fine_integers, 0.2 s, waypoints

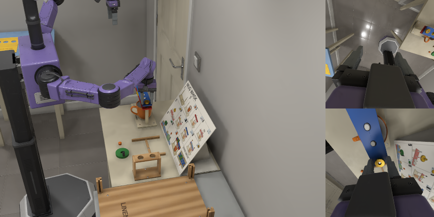R 543 -202 165, 0 0 -100, 97 -24 0, 39. L 499 309 434, 0 0 -100, 0 -100 0, 94. Base. Camera 35 -1701 1227, 30 76 -57, 93 -35 3
54251,-20200,16487,-24744,-19326,18,3905,49938,30894,43353,31416,8,1,9400,0,0,0

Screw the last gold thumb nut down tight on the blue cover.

54244,-20158,16422,-18237,-25563,38,3905,49925,30911,43312,31420,3,-1,9400,1,0,3
